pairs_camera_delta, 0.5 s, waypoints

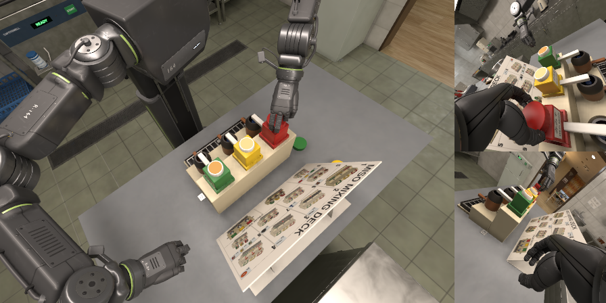R -127 249 508, 10 47 88, 83 -52 18, 22, tips 13 22 104, 20 57 105, 6 56 105, -9 34 55, -18 33 50. L 138 -90 607, 11 47 88, 26 -86 43, 46, tips 12 -9 105, 20 -68 105, 5 -68 105, -8 -36 47, -19 -35 43. Base. Camera 750, -10 -47 -88

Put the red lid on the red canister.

R: position x=+1 y=+0 z=+0 rotation rx=+0.0 ry=-0.1 rz=+0.0 grip=+1 thumb thumb_x=+0 thumb_y=+0 thumb_z=+0 index index_x=+0 index_y=+1 index_z=+0 middle middle_x=+0 middle_y=+0 middle_z=+0 ring ring_x=+0 ring_y=+0 ring_z=+0 little little_x=-1 little_y=+0 little_z=+0 | L: position x=+0 y=+0 z=+2 rotation rx=+6.7 ry=+28.2 rz=+55.5 grip=-15 thumb thumb_x=+3 thumb_y=-24 thumb_z=-5 index index_x=-1 index_y=+14 index_z=-2 middle middle_x=+1 middle_y=+13 middle_z=-3 ring ring_x=+0 ring_y=+0 ring_z=+0 little little_x=+0 little_y=+0 little_z=+0 | base forward=+0 left=+0 turn_left=+0.0
